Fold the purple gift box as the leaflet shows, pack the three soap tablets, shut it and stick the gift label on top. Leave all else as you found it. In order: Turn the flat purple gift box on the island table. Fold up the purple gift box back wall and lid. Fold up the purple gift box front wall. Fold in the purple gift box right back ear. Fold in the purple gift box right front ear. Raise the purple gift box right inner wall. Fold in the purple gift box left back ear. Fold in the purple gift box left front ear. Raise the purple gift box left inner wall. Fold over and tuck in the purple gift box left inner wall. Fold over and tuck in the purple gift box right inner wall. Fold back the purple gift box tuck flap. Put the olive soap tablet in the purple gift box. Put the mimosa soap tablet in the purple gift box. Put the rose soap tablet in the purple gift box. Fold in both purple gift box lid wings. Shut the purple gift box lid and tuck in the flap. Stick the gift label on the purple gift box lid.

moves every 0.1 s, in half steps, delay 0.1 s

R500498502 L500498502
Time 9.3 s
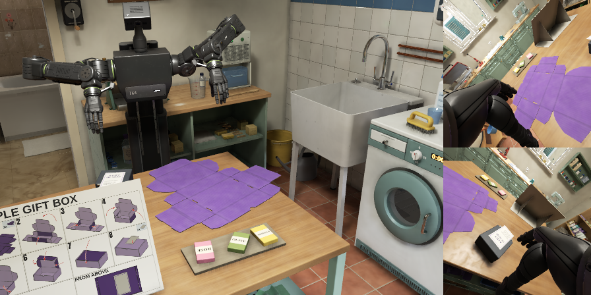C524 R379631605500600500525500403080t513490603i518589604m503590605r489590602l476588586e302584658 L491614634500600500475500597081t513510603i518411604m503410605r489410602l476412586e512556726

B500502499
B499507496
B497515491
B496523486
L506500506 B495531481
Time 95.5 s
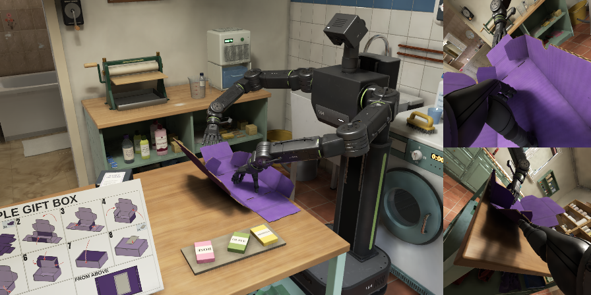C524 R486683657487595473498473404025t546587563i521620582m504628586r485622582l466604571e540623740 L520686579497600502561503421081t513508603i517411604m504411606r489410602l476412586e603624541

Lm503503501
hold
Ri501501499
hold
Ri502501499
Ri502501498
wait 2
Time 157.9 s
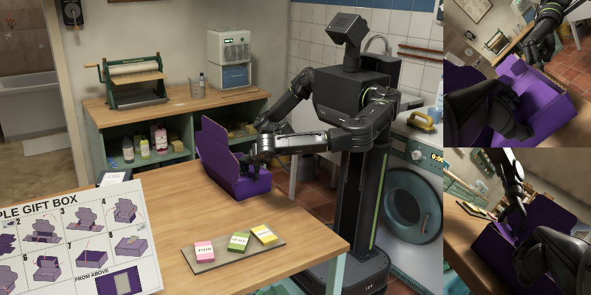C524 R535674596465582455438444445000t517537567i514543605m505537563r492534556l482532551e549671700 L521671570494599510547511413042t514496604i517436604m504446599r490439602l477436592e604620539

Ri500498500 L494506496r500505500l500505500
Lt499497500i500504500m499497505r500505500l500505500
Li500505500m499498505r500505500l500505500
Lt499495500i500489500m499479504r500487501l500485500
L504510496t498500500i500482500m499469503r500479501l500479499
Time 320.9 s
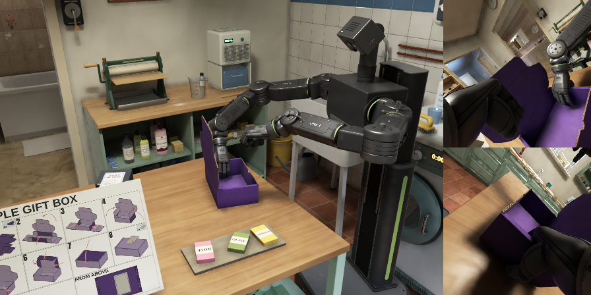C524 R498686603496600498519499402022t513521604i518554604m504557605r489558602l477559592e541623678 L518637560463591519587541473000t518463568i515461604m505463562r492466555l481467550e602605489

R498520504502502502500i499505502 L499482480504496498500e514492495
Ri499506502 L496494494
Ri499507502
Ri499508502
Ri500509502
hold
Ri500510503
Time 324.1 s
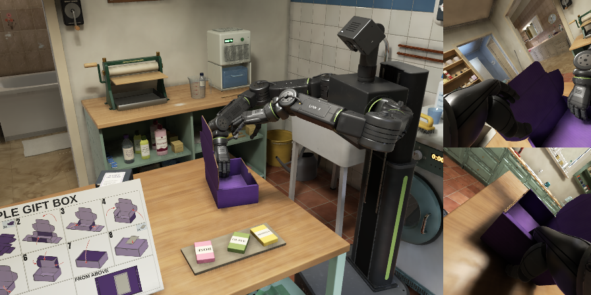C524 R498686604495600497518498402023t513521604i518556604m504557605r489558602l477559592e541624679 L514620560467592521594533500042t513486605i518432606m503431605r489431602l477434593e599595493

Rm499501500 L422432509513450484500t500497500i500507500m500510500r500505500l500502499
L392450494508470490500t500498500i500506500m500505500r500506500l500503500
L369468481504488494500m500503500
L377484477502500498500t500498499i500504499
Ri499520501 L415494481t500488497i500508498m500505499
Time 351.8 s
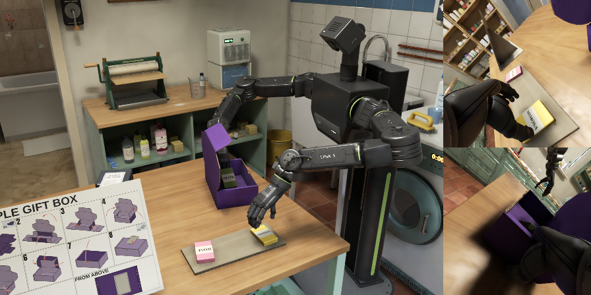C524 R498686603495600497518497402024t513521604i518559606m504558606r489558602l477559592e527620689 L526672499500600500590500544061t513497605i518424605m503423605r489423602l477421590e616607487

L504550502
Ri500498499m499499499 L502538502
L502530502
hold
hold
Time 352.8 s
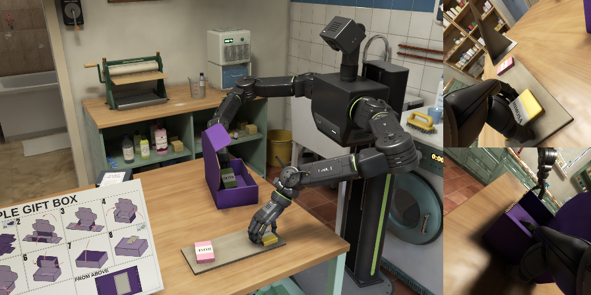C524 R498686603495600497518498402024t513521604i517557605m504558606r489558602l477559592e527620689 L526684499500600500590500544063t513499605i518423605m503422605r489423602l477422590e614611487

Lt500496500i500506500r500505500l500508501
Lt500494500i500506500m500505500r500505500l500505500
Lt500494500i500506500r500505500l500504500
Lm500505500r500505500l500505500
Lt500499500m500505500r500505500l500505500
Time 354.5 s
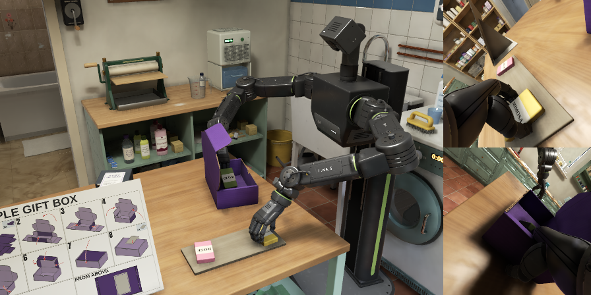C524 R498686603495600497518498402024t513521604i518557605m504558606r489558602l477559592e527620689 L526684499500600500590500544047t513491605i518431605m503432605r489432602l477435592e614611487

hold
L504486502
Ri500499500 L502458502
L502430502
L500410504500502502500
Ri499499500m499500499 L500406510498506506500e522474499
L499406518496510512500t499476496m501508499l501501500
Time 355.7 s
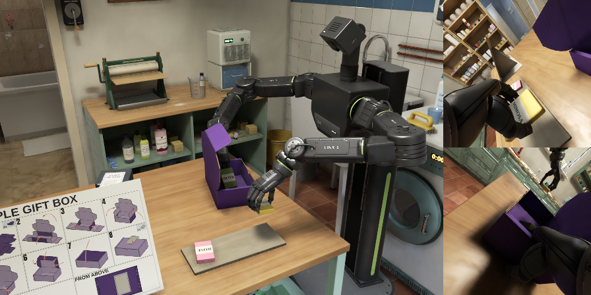C524 R498686603495600497518498402023t513521604i517557605m503557605r489558602l477559592e527620689 L524660509489599497593512534047t513491605i518432605m504432605r490432602l477436592e618606487

Ri501500500 L448498666502512490500e356460549
L448502668502510488500e349460564
L448504668502510488500e351468578
L448502664504508488500
Ri499500500 L450502658504508488500
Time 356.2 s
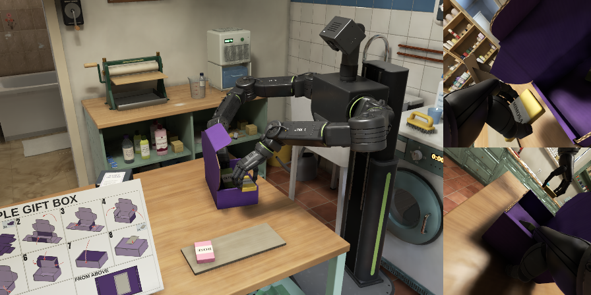C524 R498686603495600497518498402023t513521604i518557605m504557606r489558602l477559592e527620689 L513659540493600498596507525047t513491605i518432605m504432605r490432602l477436592e592599496

L459502633504508490500
L475502591502506492500
L486500552t500476496i499513498l499500500
hold
hold
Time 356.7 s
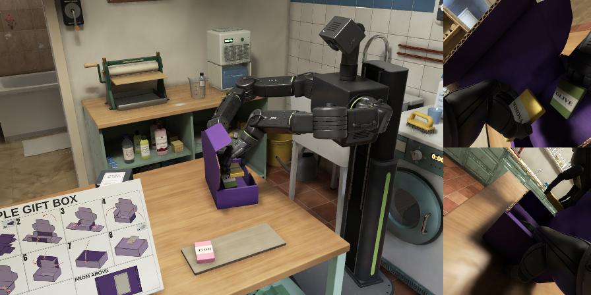C524 R498686604495600497518497402024t513521604i517558605m504557606r489558602l477559592e527620689 L506660565501600500598499521047t513491605i518432605m504432605r490432602l477436592e573597511

Ll500501500
hold
Ri500499500m499500499
hold
hold
Rm500501500 L504498500
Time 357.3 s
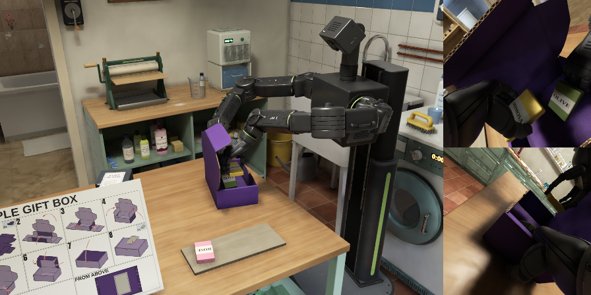C524 R498686603495600497518497402023t513521604i517558605m503557605r489558602l477559592e527620689 L506660565500600500598500521047t513491605i518432605m504432605r490432602l477437592e573597511

L504496498
hold
hold
Rm500500501 L502498500
hold
hold
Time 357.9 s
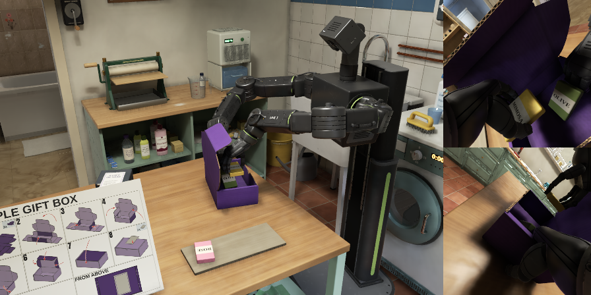C524 R498686603495600497518497402024t513521604i518558605m503558605r489558602l477559592e527620689 L506660565500600500598500521047t513491605i518432605m504432605r490432602l477437592e573597510

R500500504498500500500
R498498506494500500500
R496496508488500498500
R496494508484500497500
R498490508480500497500
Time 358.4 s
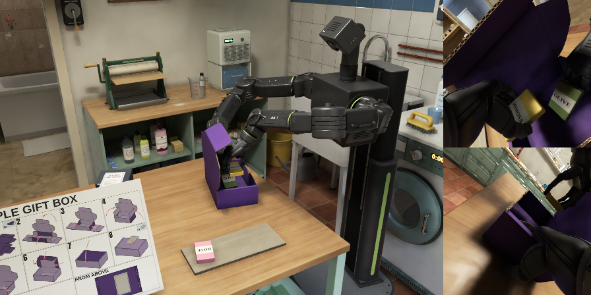C524 R497686604496600493518494402023t513521604i517557605m503558606r489558602l477559592e528622691 L506660565500600500598499521047t513491605i518432605m504432605r490432602l477437592e573597510

R500488506476498497500
R500488506474498495500i500501500
R500488504472498495500
R500492504
R502494502488500498500
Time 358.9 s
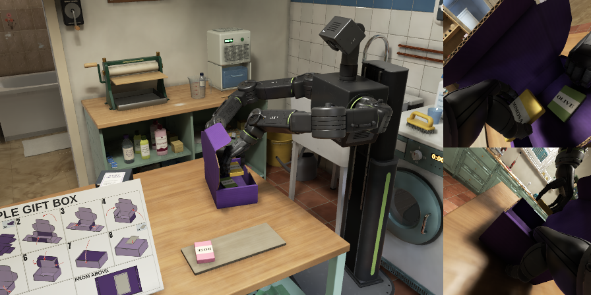C524 R497684604499598479519479404024t513521604i517557605m503558606r489558602l477559592e530627695 L506660565500600500598500521047t513491605i518432605m504432605r490432602l477437592e573597510

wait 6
R504498500
hold
hold
hold
L502536494e494516502
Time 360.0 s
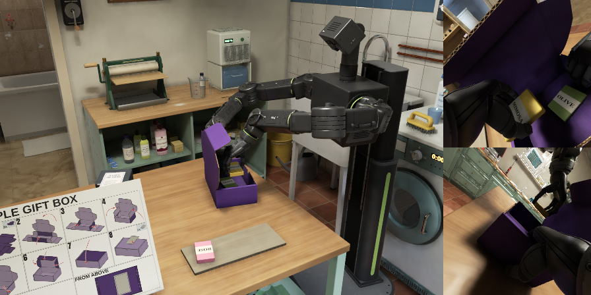C524 R497683605500597474518474405024t513521604i517558605m503558606r489558602l477559592e531629697 L506660565500600500598500521047t513491605i518432605m504432605r490432602l477437592e573597510

L500574490e488536504
L500604490e486554501
L502612492e484558505
L504600496
L504584500
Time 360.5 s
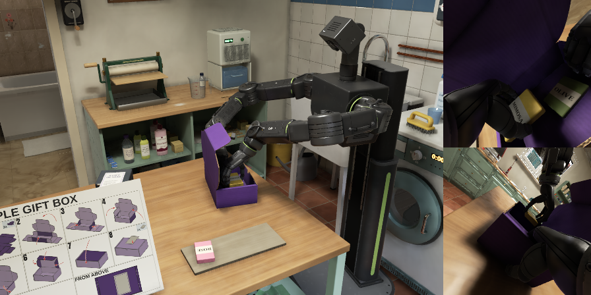C524 R497683604500597474518474405024t513521604i517558605m503558606r489558602l477559592e531629697 L505675564501600500598499521047t513491605i518432605m504432605r490432602l477437592e571605511

L504562500
L504542500
L502522500
L502510500
hold
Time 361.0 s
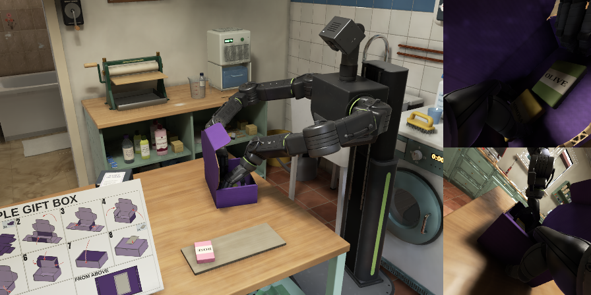C524 R497683605500597474518474405024t513521604i517558605m503558606r489558602l477559592e531629697 L506685564501600500598499521047t513491605i518432605m504432605r490432602l477437592e570611512

hold
Lt500482498i500510499m500506499r500503500l501500500
Lt500494500i500503500m500502500r500501500l501500500
Lt500501500i500499500m500499500r500499500l500499500
Lt500501500i500498500m500498500r500498500l499498500
Lt500501500i500498500m500498500r500498500l499497500
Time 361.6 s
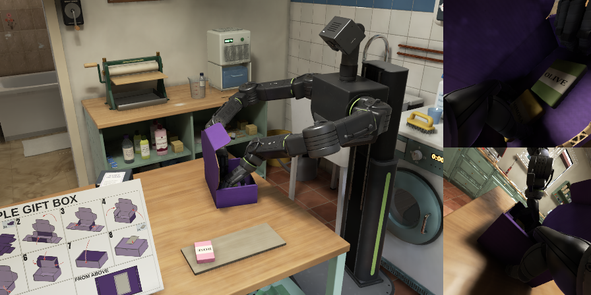C524 R497683605500597474518474405024t513521604i517558605m503558606r489558602l477559592e531629697 L506686564500600500598500521050t513494605i518431605m504431605r490431602l477436592e570611512

Lt500502500i500498500m500497500r500497500l500497500
Lt500505500i500495500m500494500r500494500l500493500
Lt500507500i500492500m500492500r500492500l501488499
Lt500505500m500493500
Lt500502500m500495500
Ll500498499
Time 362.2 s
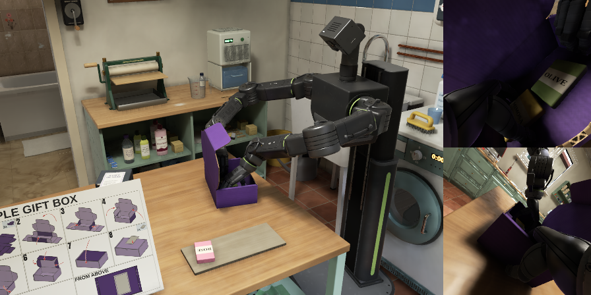C524 R497683605500597474518474405024t513521604i517558605m503558606r489558602l477559592e531629697 L506686564500600500598500521066t513500605i518422606m503422605r490422603l477422591e570611512

Lm500499500
Lt500499500m500501500
hold
Ll499497499
hold
R502496500 L502498500
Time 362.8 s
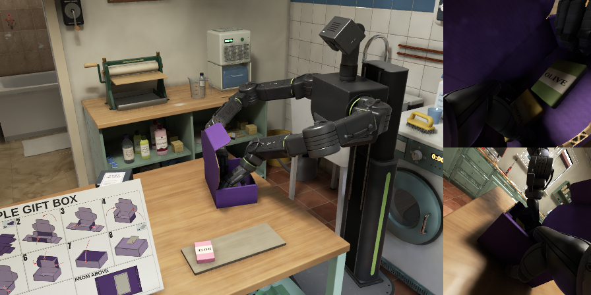C524 R497683605500597474518474405024t513521604i517558605m503558606r489558602l477559592e531629697 L506686564500600500598500521065t513500605i518422605m503421605r490422602l477423591e570611512

R502480500 L502488500
R502460500e496474502 L502472500
R502444500 L502438500
R504438500 L502404498e514446491
R504436500 L504380496e520432489
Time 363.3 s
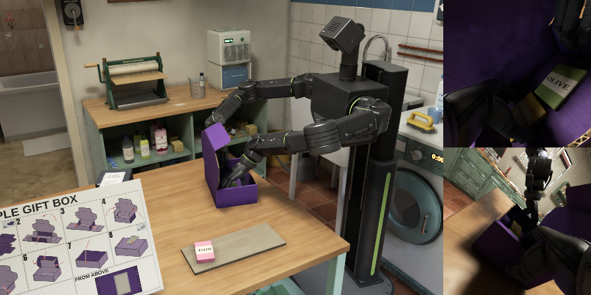C524 R497678605500597474518474405024t513521604i517558605m503558606r489558602l477559592e531626697 L506681564500600500598500521065t513499605i518422605m503422605r490422602l477421590e570609511

R502436500 L507372486500500502500e529428485
R502436500 L516392457498502504500
R504438502500502500500 L525420417498502506500
R504438506498508500500 L537454379498502510500
R506440512498514500500 L543476356498502512500e621506416
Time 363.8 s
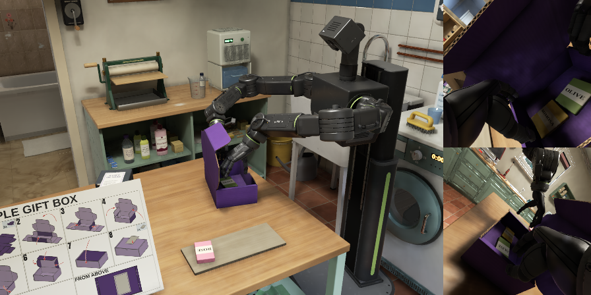C524 R497665605500596474518474405024t513521604i517558605m503558606r489558602l477559592e531620699 L508660556498600499598502520065t513499605i518422605m503422605r490422602l477421590e578597506

R507444522496522500500 L548490344495502514500
R509450532494530500500 L548496340496502512500
R508458542492538500500 L546498340496502512500
R510466550490544500500 L540498339496500512500
R510472556490550500500e552466566 L514502342e591524473
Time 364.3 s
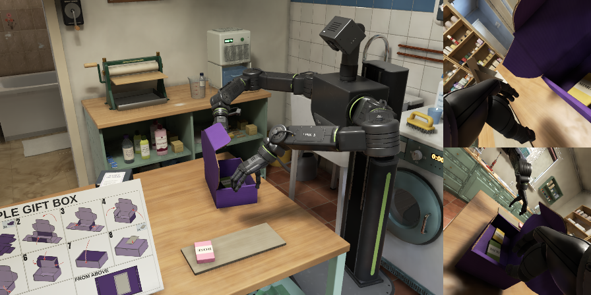C524 R498655610494596471500471404024t513521604i517558605m503558606r489558602l477559592e535614707 L516658525489599498598511518065t513499605i518422605m503422605r490422602l477421590e603601491

R512476558490554500500 L480506349498500504500e534510491
R512476560490556500500 L433510369500502496500e466492509
R512478560488556500500 L394514388500502490500
R512478560488554498500 L370514403503502486500
R512478558488554498500 L359514411503502486500
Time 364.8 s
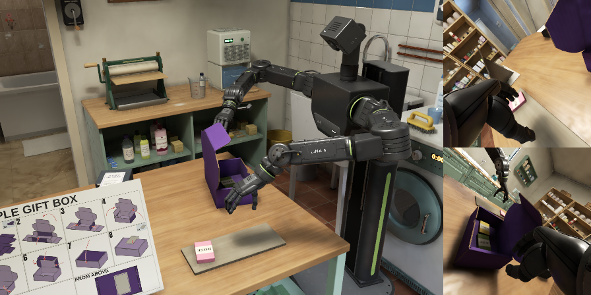C524 R499651622483594469466465413024t513521604i517558605m503558606r489558602l477559592e547608720 L507660498490600498598510517065t513499605i518422605m503422605r490422602l477421590e609603489

R512480554490552498500 L363510421502502488500
R512480550490548500500 L373510429502502488500
R509484538492538502500 L402510450
R505488526494526502500 L435510474
R503492514 L468508491500500498500
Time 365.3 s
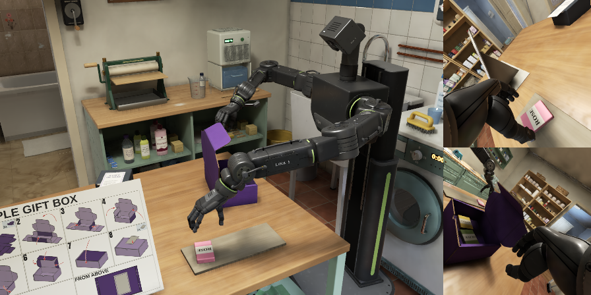C524 R501647631474592470440460430024t513521604i517558605m503558606r489558602l477559592e557610729 L483662482500600500599500516065t513499605i518422605m503422605r490422602l477421590e580609502

hold
R504498502500502500500
hold
hold
hold
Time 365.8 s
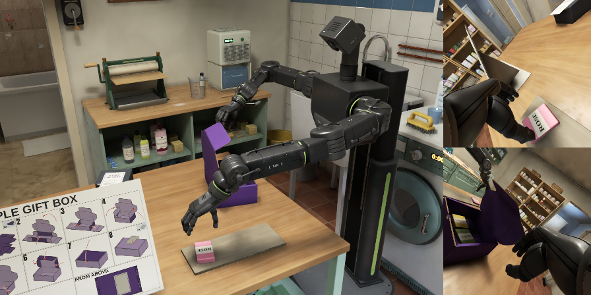C524 R501647633472591470438459433024t513521604i517558605m503558606r489558602l477559592e559611730 L480663482501600500599499516065t513499605i518422605m503422605r490422602l477421590e574612508

L502498502
R502498500 Li500501500m500501500
L504520502t500497500
L506550502t499500500i499500500
L506578500
L508592500500498500500t500501500i500501500
L506584500
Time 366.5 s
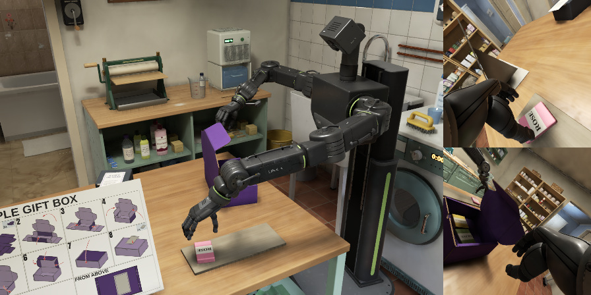C524 R501647633472591470438459433024t513521604i517558605m503558606r489558602l477559592e559611730 L480671482501600500599499516064t512499605i517422605m503423605r490422602l477421590e573617509

L506566502
L504548502
L504536502
L504526502
L504516502
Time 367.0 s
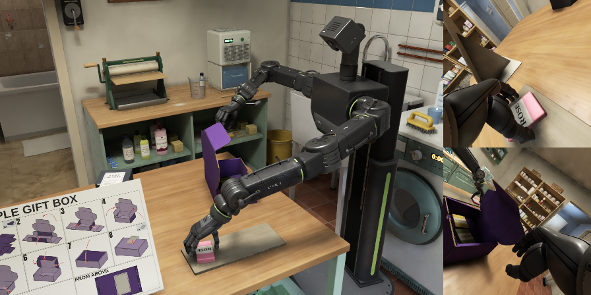C524 R501647633472591470438459433024t513521604i517558605m503558606r489558602l477559592e559611730 L481682482501600500599499517064t513499605i518423605m503423605r490422602l477421590e571623511

hold
hold
hold
Lm500501500l500501500
Lt500496500i500505500m500505500r500504500l500505502
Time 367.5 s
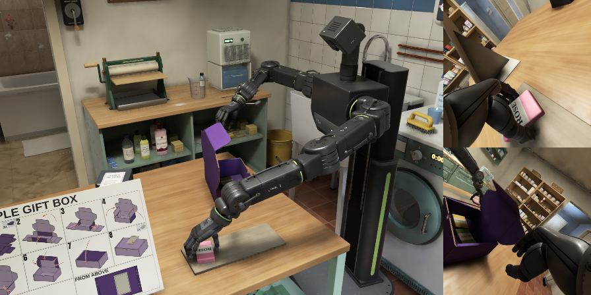C524 R501647633472591470438459433024t513521604i517558605m503558606r489558602l477559592e559611730 L481684482500600500599500517064t513499605i518423605m504423605r490422602l477421590e571624512

Ll500505501
Lt500496500m500505501r500504500l500505500
Lt500496500i500505500m500505501r500504500l500504500
Lt500496500i500505500m500505500r500504500l500505500
Lt500496500i500505500r500505500l500505500
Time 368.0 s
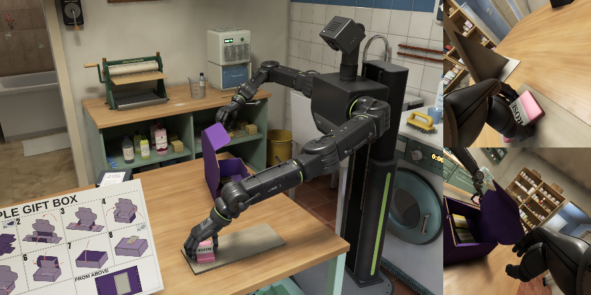C524 R501647633472591470438459433024t513521604i517558605m503558606r489558602l477559592e559611730 L480684482500600500599500517055t513494605i518429605m503424605r490427602l477429592e571624512

Lt500496500i500505500r500505500l500505500
Lt500501500i500501500m500505500r500505500l500505500
Li500500499m500505500r500500499l500505500
Li500500499m500505500l500505500
Li500500501r500499500l500505500
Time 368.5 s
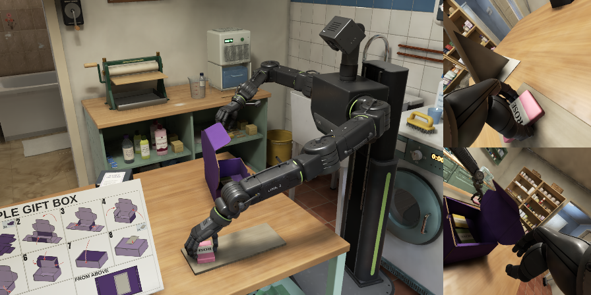C524 R501647633472591470438459433024t513521604i517558605m503558606r489558602l477559592e559611730 L480684482500600500599500517052t513495605i518431605m503429605r490431602l477437592e571624512

Li500500501m500505500l500505500
Lm500505500l500501500
Lt500498500m500499500l500496500
Lt500488500i500506500m500501500r500501500
Lt501480498i500510499m500503499r500502500
Lt501477497i500513498m500506499r500503500l500499500
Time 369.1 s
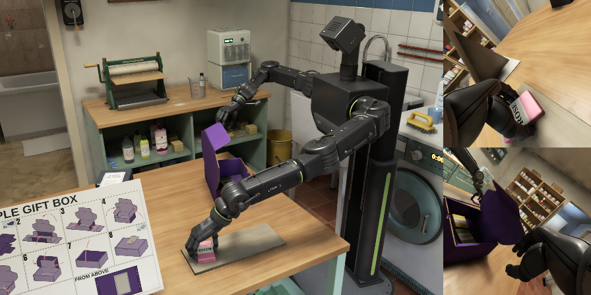C524 R501647633472591470438459433024t513521604i517558605m503558606r489558602l477559592e559611730 L481684482500600500599500517049t513492605i518431606m503432605r490431602l477436592e571624512

Lt500480497m500508498l500502500
Lt500478496i499515498m500510498r500503499l500503500
Lr500503499l500503500
Ll501503500
hold
hold
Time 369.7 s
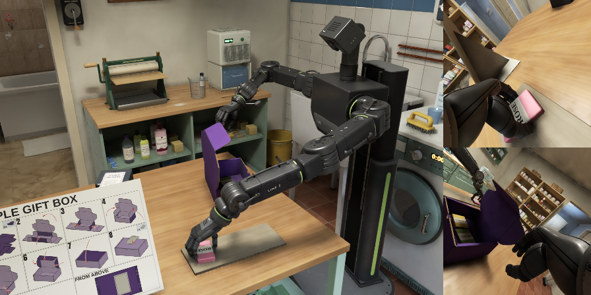C524 R501647633472591470438459433024t513521604i517558605m503558606r489558602l477559592e559611730 L480684482500600500599500517047t514491605i517432605m503432605r489432602l477438592e571624512

L506500500
L506480500
L506454500e511468486
L506428502e515450479
L510412504t499477496i500513498l499500500e521442475
L522414511500500502500e538436459
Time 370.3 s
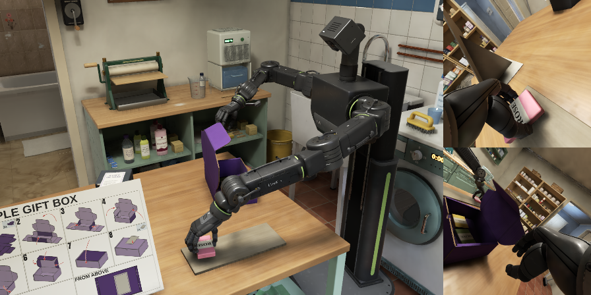C524 R501647632472591470438459433024t513521604i517558605m503558606r489558602l477559592e559611730 L481678482500600500599500517047t514492605i517432605m503433605r489433602l477439592e572620509

L535420519500500504500e556430452
L557436532498498506500e582432439
L578452545498498508500e598436436
L602464562498498512500e619442434
L621470575499500514500
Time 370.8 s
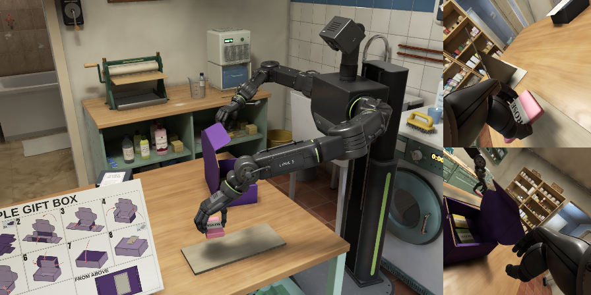C524 R501647633472591470438459433024t513521604i517558605m503558606r489558602l477559592e559611730 L489664486497600498598504518047t513492605i517433605m503433605r489432602l477438592e585607499

L635472587499500516500
L641472593499500516500
L622474607500500512500
L591476624500500508500
L549482642502500500500e496492502
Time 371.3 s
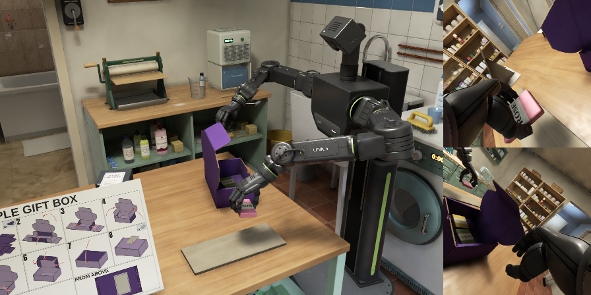C524 R501646632472591470438459433024t513521604i517558605m503558606r489558602l477559592e559611730 L514659503486599496597514519047t513492605i517433605m503433605r489432602l477438592e611602488

L508486652502498496500e439474518
L480490659502498492500e395460536
L466492661502500490500e372460551
L464494663504500488500e365462565
L464494663504500488500e367464577
